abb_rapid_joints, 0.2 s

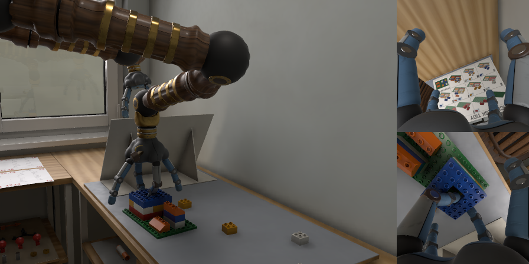R joints 27 80 -114 116 69 -74 1, 497 -10 70, 0 0 -100, -6 100 0, 24, tips 0 -22 178, 116 0 177, 1 22 177, -115 0 177. L joints -5 81 85 78 -70 -104 132, 724 556 253, 10 -23 -97, 92 38 0, 195, tips 0 110 179, 110 0 179, 0 -110 179, -110 0 179. Torso joints 365. Base. Camera 33 -1056 469, 52 84 -18, 85 -52 2
T_ROB_R: MoveAbsJ [26.9,79.6,-114.3,116.5,68.9,-73.6,1.2], vmax, fine, tool0;
T_ROB_R: g_MoveTo 24.4;
T_ROB_R: Set_thumb [0.0,-21.9,177.9];
T_ROB_R: Set_index [115.8,0.0,176.7];
T_ROB_R: Set_middle [0.5,22.1,177.4];
T_ROB_R: Set_ring [-115.4,-0.2,177.4];
T_ROB_L: MoveAbsJ [-5.5,80.6,84.6,78.1,-69.6,-103.9,132.2], vmax, fine, tool0;
T_ROB_L: g_MoveTo 195.4;
T_ROB_L: Set_thumb [0.0,109.7,178.8];
T_ROB_L: Set_index [109.8,0.0,178.8];
T_ROB_L: Set_middle [0.0,-109.8,178.8];
T_ROB_L: Set_ring [-109.8,0.0,178.8];
Set_torso [364.5];
Set_base [0.0,0.0,0.0];

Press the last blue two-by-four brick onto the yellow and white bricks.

T_ROB_R: MoveAbsJ [26.7,79.0,-115.0,115.6,68.2,-73.1,1.0], vmax, fine, tool0;
T_ROB_R: g_MoveTo 9.7;
T_ROB_R: Set_thumb [0.0,2.6,163.0];
T_ROB_R: Set_index [115.9,0.0,176.6];
T_ROB_R: Set_middle [0.0,-13.3,154.0];
T_ROB_R: Set_ring [-115.3,-0.2,177.5];
T_ROB_L: MoveAbsJ [-5.4,80.7,84.6,77.9,-69.7,-103.9,132.3], vmax, fine, tool0;
Set_base [0.0,0.1,0.0];
